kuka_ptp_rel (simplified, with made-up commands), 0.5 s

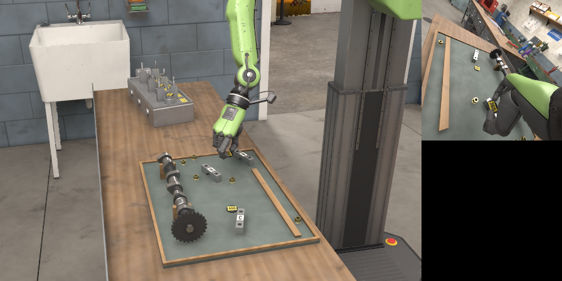R joints -60 86 90 -27 116, 286 -612 931, -5 -9 -99, 78 -63 2, 13, tips 17 27 107, 17 66 108, 6 44 66, -11 41 59. Torso joints 864. Base. Camera 1485 -876 1562, -89 16 -43, 18 98 -1

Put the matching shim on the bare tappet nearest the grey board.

PTP_REL {A1 0.56, A2 4.42, A3 -22.22, A4 20.87, A5 -12.17}
GRIP(0.0)
SET_thumb({thumb_x 0.7, thumb_y 2.6, thumb_z -0.2})
SET_index({index_x 0.6, index_y -2.2, index_z -1.0})
SET_middle({middle_x 0.0, middle_y 1.0, middle_z -2.1})
SET_ring({ring_x 0.0, ring_y 1.0, ring_z -2.1})
